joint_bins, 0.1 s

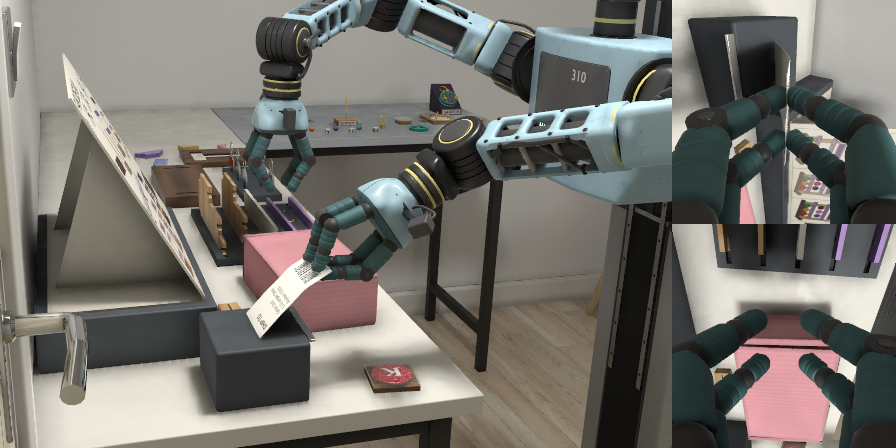R joints 118 29 -120 85 -66 76 42, 536 -150 149, 4 0 -100, -100 -8 -4, 22, tips 19 -19 131, 19 19 131, -19 19 131, -19 -19 131. L joints 110 62 -120 124 -147 56 85, 573 230 149, 82 0 -58, 58 0 82, 0, tips 18 8 130, 19 -4 130, -19 -4 130, -19 8 130. Torso joints 630. Base. Camera 852 1166 508, -29 -91 -30, -96 29 3

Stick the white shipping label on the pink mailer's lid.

128 128 128 128 128 128 128 50 128 128 128 128 128 128 128 128 128 128 128 128 135 126 128 121 159 116 94 0 128 128 128 128 128 128 128 128 128 128 128 128 128 128 128 128
